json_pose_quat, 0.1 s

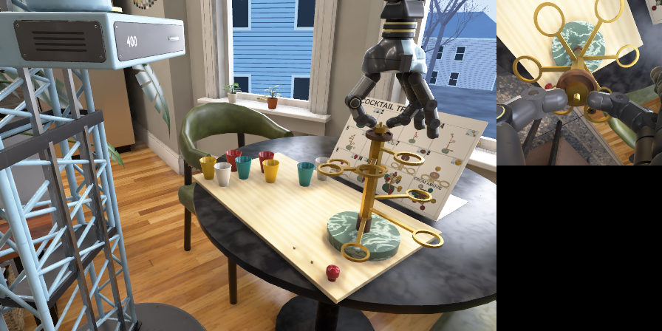R 657 133 308, 0 0 -100, 99 10 0, 21, tips 0 -26 159, 30 96 176, 0 19 161, -30 95 176. Base. Camera 452 -563 513, -11 91 -41, 99 12 -1
{"arm": {"position": [0.657, 0.133, 0.308], "rotation": [0.000, 0.669, 0.743, -0.002], "gripper": 0.021, "thumb": [0.000, -0.026, 0.159], "index": [0.030, 0.096, 0.176], "middle": [0.000, 0.019, 0.161], "ring": [-0.030, 0.095, 0.176]}, "base": [0.000, 0.000, 0.000]}

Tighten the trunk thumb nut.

{"arm": {"position": [0.657, 0.130, 0.308], "rotation": [0.000, 0.793, 0.609, -0.003], "gripper": 0.006, "thumb": [0.000, -0.011, 0.151], "middle": [0.000, -0.007, 0.145]}}
